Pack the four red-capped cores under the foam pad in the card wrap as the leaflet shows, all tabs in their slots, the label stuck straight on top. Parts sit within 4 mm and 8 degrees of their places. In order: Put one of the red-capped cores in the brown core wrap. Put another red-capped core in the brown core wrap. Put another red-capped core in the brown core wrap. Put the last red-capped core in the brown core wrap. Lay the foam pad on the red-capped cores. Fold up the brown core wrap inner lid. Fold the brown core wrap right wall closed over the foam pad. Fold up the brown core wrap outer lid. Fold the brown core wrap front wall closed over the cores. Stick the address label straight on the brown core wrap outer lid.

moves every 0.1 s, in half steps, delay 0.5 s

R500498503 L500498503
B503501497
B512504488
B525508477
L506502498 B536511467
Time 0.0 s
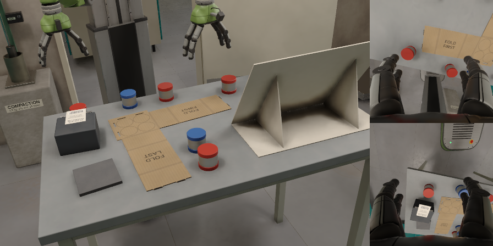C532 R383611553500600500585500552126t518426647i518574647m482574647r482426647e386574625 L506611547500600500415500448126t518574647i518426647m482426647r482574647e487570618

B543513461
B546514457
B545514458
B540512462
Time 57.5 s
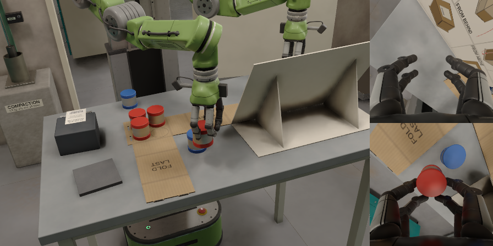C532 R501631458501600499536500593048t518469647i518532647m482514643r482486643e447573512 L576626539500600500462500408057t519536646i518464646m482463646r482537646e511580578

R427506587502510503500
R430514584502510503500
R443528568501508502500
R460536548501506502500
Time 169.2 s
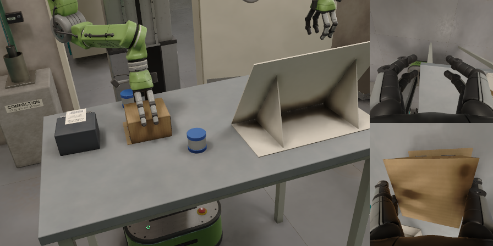C532 R454649506506597476475524594126t519409639i518587642m482585642r482417643e388589566 L619626612500600500539500408057t519536646i518464646m482463646r482537646e545573593

R499498498
R498486501
R498470504
R496458505508500501500
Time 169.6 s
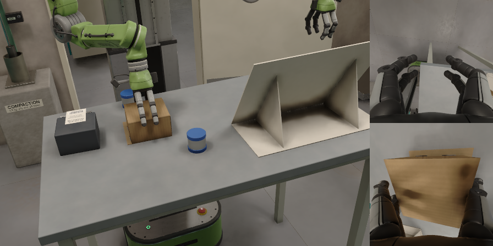C532 R454649506506597476475525594126t519410639i518588641m482581644r482418644e388589566 L619626612500600500539500408057t519536646i518464646m482463646r482537646e545573593

R497454502515500504500i500501500m500502500r500494498
R498456494522500507500t500502501i500501499m500503499r500493497
R501464492527500507500t500505503
R501478492521500505500t500506503m500501499
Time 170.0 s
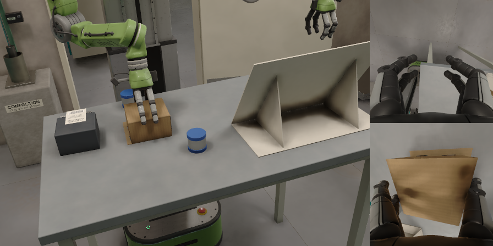C532 R454646506506597476475525594126t519410639i518584643m482579645r482423646e388589566 L620626612500600500539500408057t519536646i518464646m482463646r482537646e545573593

hold
Rt500503501i500501500
hold
hold
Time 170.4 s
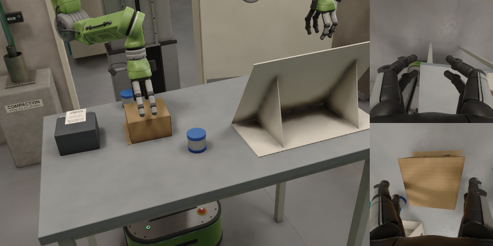C532 R454637506503599490474510596126t519412640i518583643m482582644r482418644e396588563 L619626612500600500539500408057t519536646i518464646m482463646r482537646e545573593

Rt500501500 B493504500
B482512500
B469521500
R502494513 B459528499
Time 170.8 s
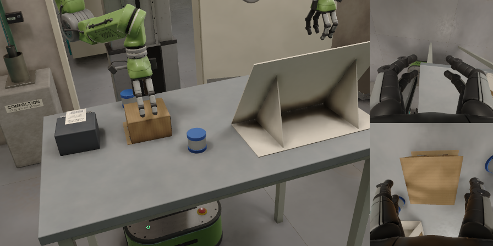C532 R454636506502600494474506596126t519417642i518585643m482582643r482418643e398588562 L620626612500600500539500408057t519536646i518464646m482463646r482537646e545573593

B452532499
B449533500
B451532500
B457529500
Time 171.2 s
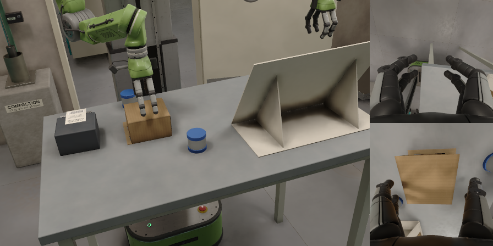C532 R455637509502600495474506596126t519418642i518584643m482582643r482418643e399588565 L620626615500600501539500408057t519536646i518464646m482463646r482537646e546573597

B466523499
B477515500
hold
hold
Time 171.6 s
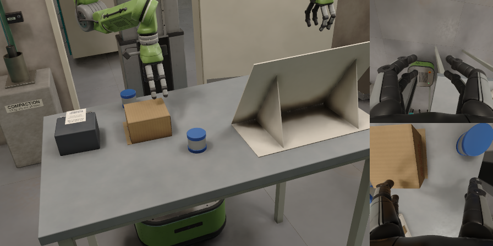C532 R463635539502600493474507596126t519418642i518584643m482582643r482418643e406588593 L628627645500600499539499408057t519536646i518464646m482463646r482537646e553573625

hold
hold
hold
hold
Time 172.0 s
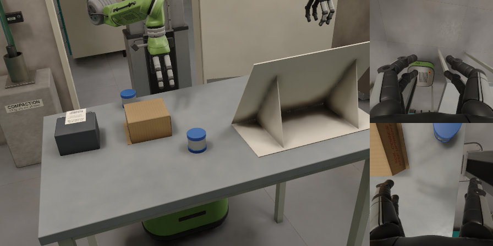C532 R466636550502600493474507596126t519418642i518584643m482582643r482418643e409588605 L631627656500600499539499408057t519536646i518464646m482463646r482537646e556573636

hold
hold
hold
hold
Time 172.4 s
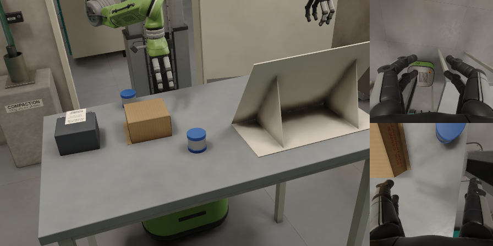C532 R465636548502600494474506596126t519418642i518584643m482582643r482418643e409588605 L630626654500600500539500408057t519536646i518464646m482463646r482537646e556573636

hold
B499497497
B496488487
B490475472
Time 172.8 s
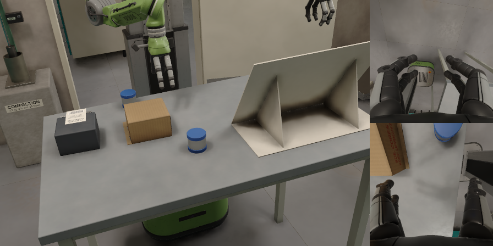C532 R466636549502600494474507596126t519418642i518584643m482582643r482418643e409588605 L631626655500600499539500408057t519536646i518464646m482463646r482537646e557573636

B485461457
B481451446
B478444439
B476441435
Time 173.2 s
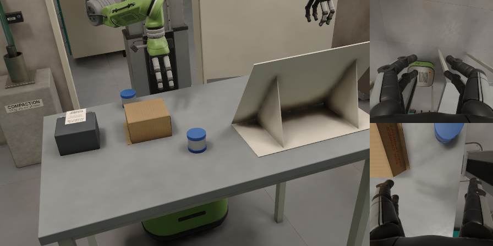C532 R463636549501600494476506597126t519418642i518584643m482582643r482418643e407588605 L630627652500600500538500407057t519536646i518464646m482463646r482537646e555573635

B476442435
B478447440
B482454448
B486464460
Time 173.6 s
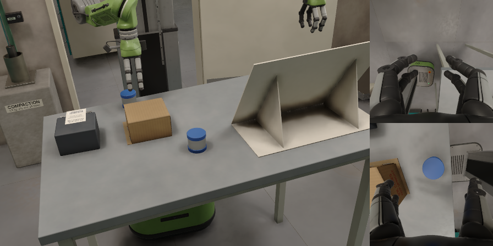C532 R436636550501600494488506599126t519418642i518584643m482582643r482418643e391588612 L614626632500600500526500404057t519536646i518464646m482463646r482537646e540573626

B491477474
B496490488
hold
hold
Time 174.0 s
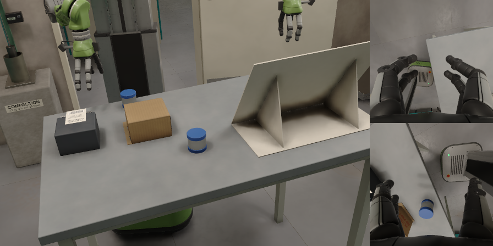C532 R396636559500600494506506600126t519418642i518584643m482582643r482418643e363588627 L586625607500600500509500400057t519536646i518464646m482463646r482537646e514573614

hold
hold
hold
hold
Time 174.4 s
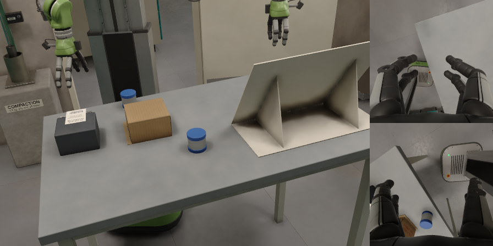C532 R383636564500600493512507599126t519418642i518584643m482582643r482418643e352588636 L576626600501600500502500400057t519536646i518464646m482463646r482537646e501573610

hold
hold
hold
hold
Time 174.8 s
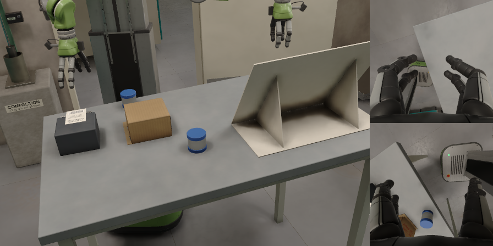C532 R384636563499600494512506599126t519418642i518584643m482582643r482418643e352588636 L577627599500600500502500400057t519536646i518464646m482463646r482537646e501573610

R500498490494498499500t500514504i500484503m500486503r500514503 L478486469500508500500
R502496479488494496500t500519504i500478503m500481503r500520503 L453476438499518498500
R503496473485494496500t500518503i500481502m500482502 L438474419499524498500
R503498473485494496500t500510501i500490499m500487500r500513500 L431478417497524500500
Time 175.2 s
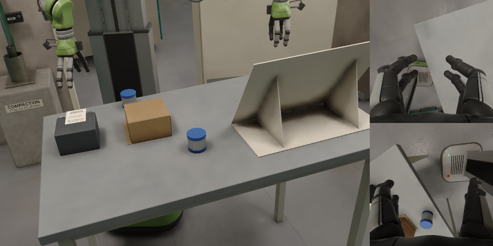C532 R384636563499600494512507599126t519418642i518584643m482582643r482418643e352588636 L577626599500600500502500400057t519536646i518464646m482463646r482537646e501573610

R506500474483494497500t500505501i500491500m500488500r500512500 L426480417497526500500
R507500473483494497500i500488500m500488500r500512500 L424484421498526501500
R507498473483494497500t500503500i500488500m500487500r500513500 L421486426498526501500
R506498474483492497500t500504499i500488500m500488500r500512500 L417488432498524501500
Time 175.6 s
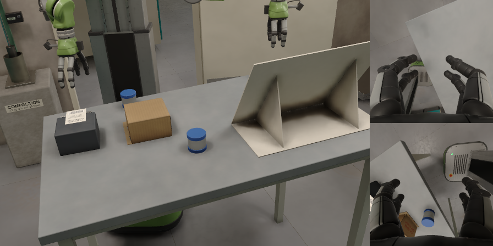C532 R385635559501599487510513599113t519435646i518564647m482565647r482435647e352589636 L570623589501600499492499400057t519536646i518464646m482463646r482537646e495574607

R507500475483492497500t500508499i500488500m500488500r500512500 L412490435496524501500
R506500474483494497500t500510500i500488500m500488500r500512500 L409490437497526500500
R505500472483494497500t500511500i500488500m500488500r500512500 L405490440498526501500
R505500472483494497500t500511500i500488500m500488500r500512500 L404492441498526501500
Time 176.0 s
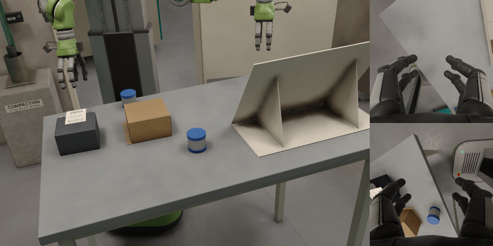C532 R386635554503597477506522597098t519440647i518554647m482553646r482447646e352590636 L556620574501600498476499403057t519536646i518464646m482463646r482537646e487575604

R506500474482494498500t500510500i500488500m500488500r500512500 L403494444497526500500
R507500475482494498500t500509500i500488500m500489500r500511500 L403496446497524500500
R507500475483494497500t500512500i500495500m500495500r500505500 L402494449497524500500
R506500474484494499500t500512500i500495500m500496500r500504500 L402496452498526501500
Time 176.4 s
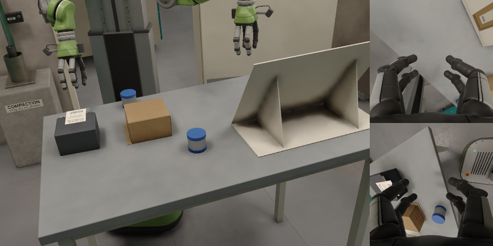C532 R388635547506594467502533594075t519449646i518540647m482539646r482461646e352591637 L538618560502600497459498409057t519536646i518464646m482463646r482537646e477576604

R505500472483494500500t500512500i500497500 L400498453498526501500
R506502474483494500500t500503500i500494499m500494499r500506499 L399498454497524500500
R507502475482494498500t500513496i500477492m500477492r500523492 L398498457497526500500
R507500473482494498500t500504500i500499500m500500501r500500501 L398498460497526500500
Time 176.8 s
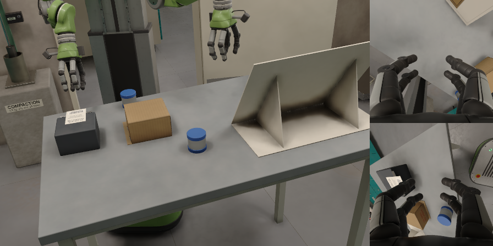C532 R390635540509589455498546589047t519463647i518526647m482525647r482475646e351592638 L516616547503600495441498419057t519536646i518464646m482463646r482537646e466577606

R507502473483494500500t500510498i500490497m500491497r500509497 L396500461497526500500
R506502474483494500500t500498502i500512504m500512504r500488504 L396500464497524500500
R507504475483494500500i500508502 L394502465498524501500
R506504474483496500500 L394502468498526501500
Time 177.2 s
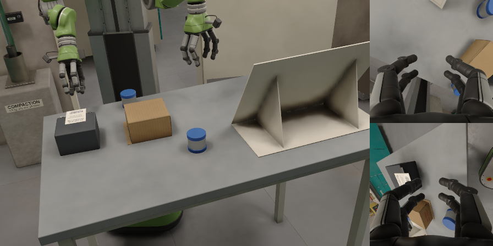C532 R391636534511583445494556583029t519474646i518519645m482518645r482482645e351593638 L495616537503600494427498432057t519536646i518464646m482463646r482537646e462577607

R506506474483496500500 L393504471497526500500
R507506475483494500500 L393506473497526500500
R505510477483494500500 L393510478497524500500
R505510477483496500500 L397514480499524498500
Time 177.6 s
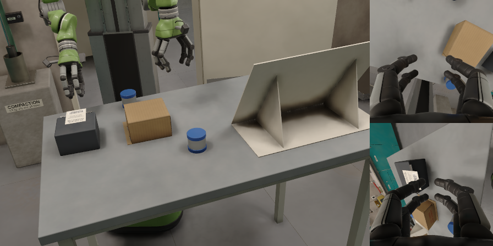C532 R393636529514576437491564576020t519480646i518516645m482516645r482484645e351593638 L476616530503600493417498444057t519536646i518464646m482463646r482537646e460578607

R505512479486496500500 L412522487499522498500
R506510481486496500500 L432526494497518500500
R503508490490498500500 L463518499498510501500
L486506500
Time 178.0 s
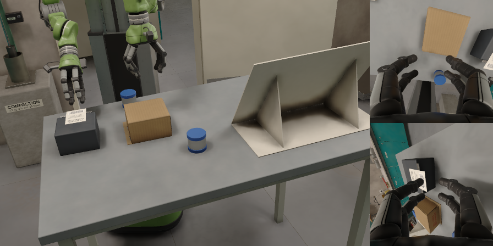C532 R395638522516567428488574566029t519478646i518523646m482522647r482478647e352595637 L451618524503600491408499462057t519536646i518464646m482463646r482537646e456579602

hold
hold
hold
hold
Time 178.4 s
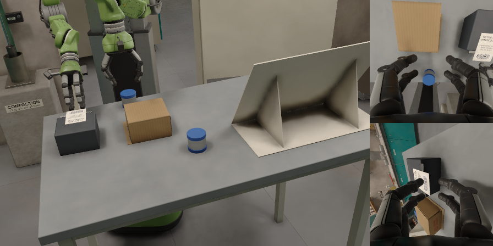C532 R396640517518560422486580559029t519478646i518523646m482523647r482477647e352596636 L437622521504599490404501474057t519536646i518464646m482463646r482537646e453581599

R500498500
R503496500 L501498502
hold
R501498502
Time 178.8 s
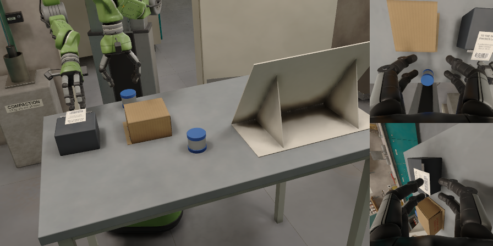C532 R396640518518560422486580559029t519478646i518523646m482523647r482477647e352596636 L437622521503599490404500474057t519536646i518464646m482463646r482537646e453581599

hold
hold
R502502489
R505506477500498500500
R507504473
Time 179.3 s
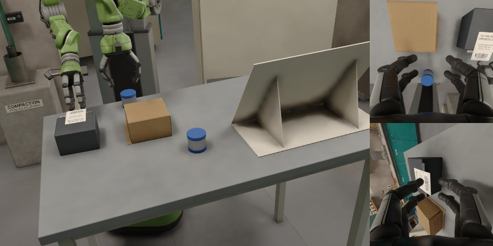C532 R396640517518560422487580559029t519478646i518523646m482523647r482477647e352596636 L437622521503599490404500474057t519536646i518464646m482463646r482537646e453581599

R505502477
R504500488
hold
R500498503
hold
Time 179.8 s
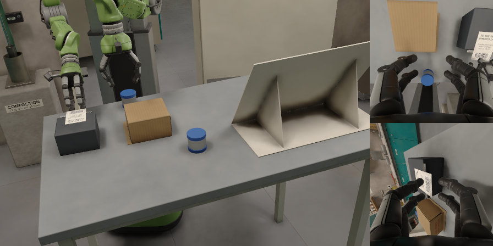C532 R396640515518560422486580559029t519478646i518523646m482523647r482477647e353596634 L437622521503599490404500474057t519536646i518464646m482463646r482537646e453581599

Rt500503500i500498500m500497500r500503500
Rt500505500i500496500m500494500r500505500
Rr500506500
Rt500505500i500496500m500494500r500506500
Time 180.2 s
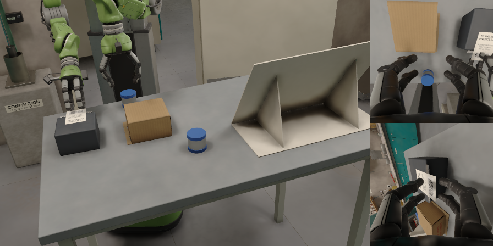C532 R397641511519560422486580559029t519478646i518523646m482523647r482477647e355597631 L437622521503599490404500474057t519536646i518464646m482463646r482537646e453581599

Rt500505500i500496500m500494500r500506500
Rt500505500i500496500m500494500r500506500
Rt500505500i500496500m500494500r500506500
Rt500505500i500496500m500494500r500506500
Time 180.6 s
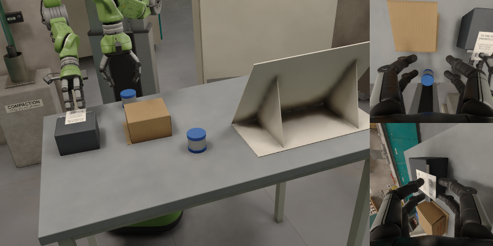C532 R397641511519560422486580559024t519481646i518521646m482519647r482480647e355597631 L437622521503599490404500474057t519536646i518464646m482463646r482537646e453581599

Rt500505500i500496500m500494499r500506499
Rt500505500i500496500m500494499r500506499
Rt500505500i500496500m500495500r500505500
Rt500502500i500496500m500499500r500501500
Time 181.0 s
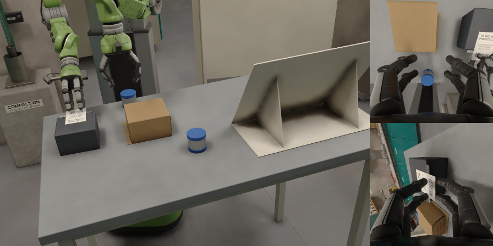C532 R397641511519560422486580559015t519486646i518517646m482514647r482486647e355597631 L437622521503599490404500474057t519536646i518464646m482463646r482537646e453581599

Rt500499499i500495500
Rt500499499i500495500r500499499
Rt500499500i500495500m500499499
Rt500503499i500498499m500495498r500505498
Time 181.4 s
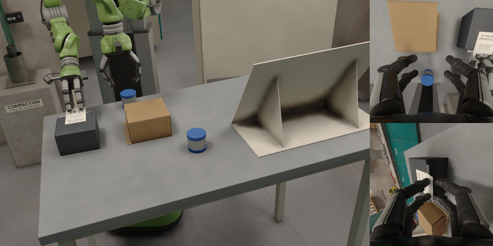C532 R397641511519560422486580559005t519492647i518512646m482508647r482492647e355597631 L437622521503599490404500474057t519536646i518464646m482463646r482537646e453581599

Rt500507498i500494497m500490496r500511496
Rt500510496i500489494m500486494r500516494
Ri500488494
Rm500486494
